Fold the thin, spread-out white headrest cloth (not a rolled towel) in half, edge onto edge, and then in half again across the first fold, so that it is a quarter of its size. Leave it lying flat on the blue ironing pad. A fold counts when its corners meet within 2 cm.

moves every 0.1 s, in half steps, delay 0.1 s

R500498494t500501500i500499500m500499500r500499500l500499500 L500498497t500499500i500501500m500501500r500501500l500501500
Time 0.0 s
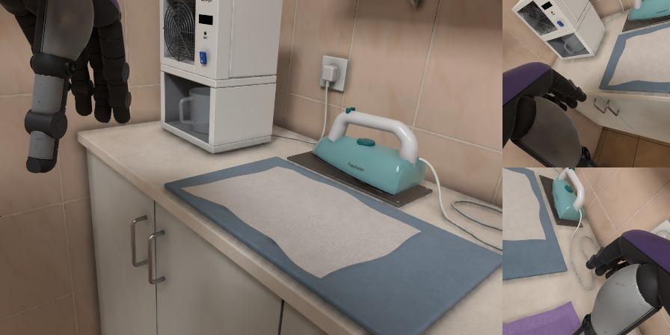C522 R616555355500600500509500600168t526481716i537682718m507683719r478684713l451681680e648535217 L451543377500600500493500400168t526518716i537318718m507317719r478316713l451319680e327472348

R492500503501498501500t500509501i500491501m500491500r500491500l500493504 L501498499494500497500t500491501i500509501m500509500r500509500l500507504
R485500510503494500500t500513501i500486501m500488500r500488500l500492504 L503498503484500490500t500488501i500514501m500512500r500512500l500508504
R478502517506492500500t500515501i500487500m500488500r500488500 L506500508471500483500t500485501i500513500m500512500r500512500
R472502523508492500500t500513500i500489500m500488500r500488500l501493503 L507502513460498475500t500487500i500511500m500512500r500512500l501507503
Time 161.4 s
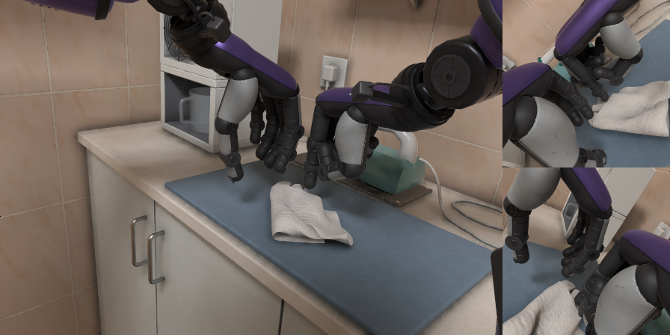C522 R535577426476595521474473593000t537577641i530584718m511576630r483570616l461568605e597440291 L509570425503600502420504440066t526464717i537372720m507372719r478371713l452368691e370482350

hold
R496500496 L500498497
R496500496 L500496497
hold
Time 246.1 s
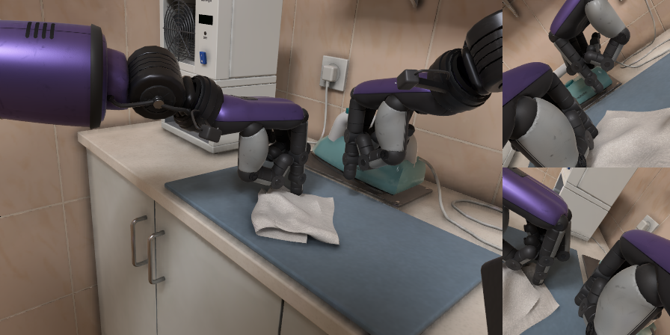C522 R555574435483597519471476593000t537577641i530584718m511576630r483570616l461568605e602443290 L527585435538590519426542447000t536423640i530416718m511424630r482430616l461432605e363522354

L496504490
L496504490
L498502493
hold
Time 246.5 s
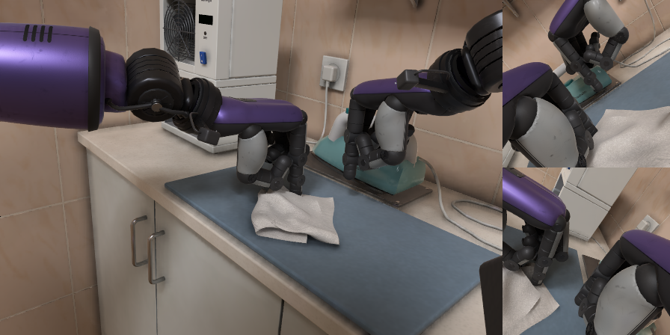C522 R555574435483597519471476593000t537577641i530584718m511576630r483570616l461568605e602443290 L527585435538590519426543447000t536423640i530416718m511424630r482430616l461432605e362522354

hold
L498502493
hold
Li500501500
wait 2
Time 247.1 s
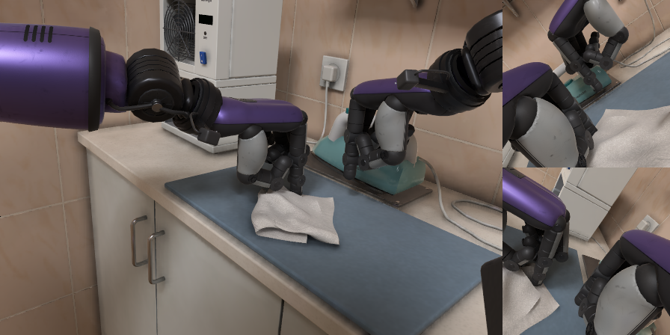C522 R555575435483597519471476593000t537577641i530584718m511576630r483570616l461568605e602443290 L527585435538590519426542447000t536423640i530416718m511424630r482430616l461432605e362522354

L496502493
L491502494
L487502493i500502499
L484500493i500503499
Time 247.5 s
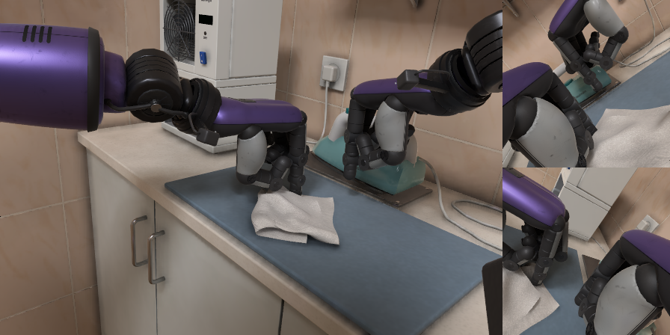C522 R555575435483597519471476593000t537577641i530584718m511576630r483570616l461568605e602443290 L527585435538590519426543447000t536423640i530415718m511424630r482430616l461432605e361523354

L484502493
L486502495
L490502493
hold
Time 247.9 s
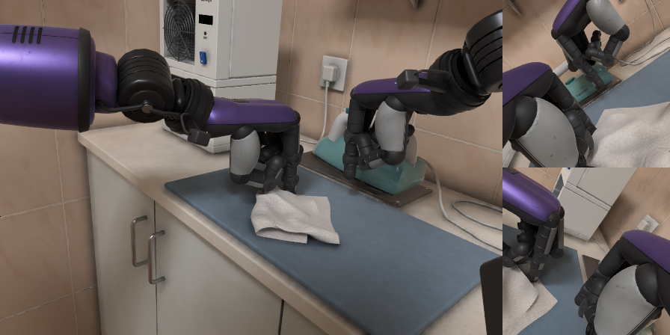C522 R555575435483597519471476593000t537577641i530584718m511576630r483570616l461568605e602443290 L524585435539590520427543447000t536423640i530416718m511424630r482430616l461432605e358523354

hold
hold
R497500480507504501500 Li500503499
R492502465511506503500
